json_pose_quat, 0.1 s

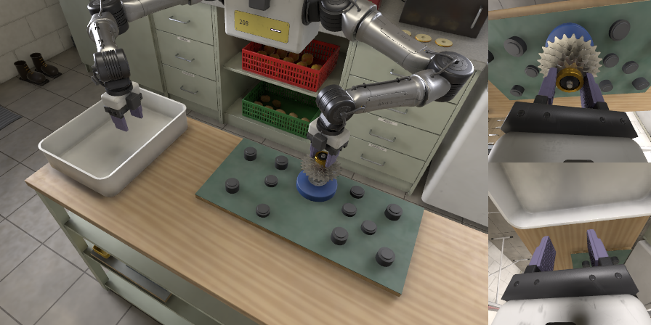R 602 -151 191, 0 0 -100, -100 -6 0, 55. L 417 376 147, 0 0 -100, 28 96 0, 42. Base. Camera 1103 520 813, -60 -35 -72, -50 87 0
{"right": {"position": [0.602, -0.151, 0.191], "rotation": [0.000, 0.728, -0.686, 0.001], "gripper": 0.055}, "left": {"position": [0.417, 0.376, 0.147], "rotation": [0.001, -0.141, -0.990, -0.001], "gripper": 0.042}, "base": [0.000, 0.000, 0.000]}

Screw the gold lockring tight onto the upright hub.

{"right": {"position": [0.602, -0.151, 0.192]}, "left": {"position": [0.416, 0.376, 0.147], "rotation": [0.001, -0.147, -0.989, -0.001], "gripper": 0.060}}
